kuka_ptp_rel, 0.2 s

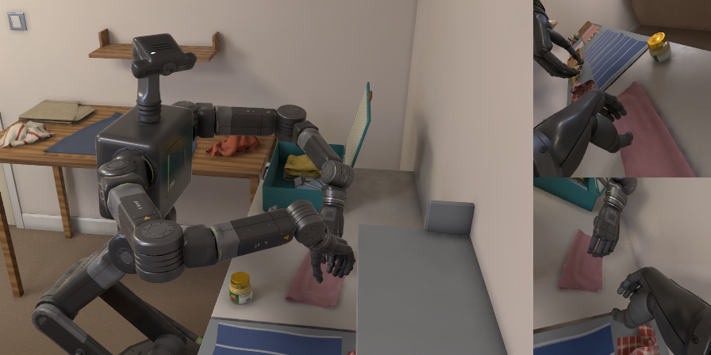R joints 97 55 -92 93 107 -55 -26, 533 -213 151, 0 1 -100, 51 86 1, 28, tips 15 25 124, 21 68 125, 4 69 125, -13 69 122, -27 71 109. L joints 90 23 -96 80 114 -53 -47, 500 -11 72, 0 0 -100, 7 100 0, 34, tips 15 -22 124, 21 -71 125, 4 -72 125, -12 -72 122, -28 -74 109. Torso joints 245. Base. Camera 644 -1337 951, -20 88 -44, 98 22 0

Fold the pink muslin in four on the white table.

R: PTP_REL {A1 0.29, A2 0.05, A3 0.10, A4 0.10, A5 0.03, A6 -0.23, A7 0.15}
R: GRIP(28.8)
L: PTP_REL {A1 -1.08, A2 -0.70, A3 -1.53, A4 -0.93, A5 0.25, A6 1.82, A7 -1.49}
L: GRIP(33.9)
SET_torso({t1 -1.9})
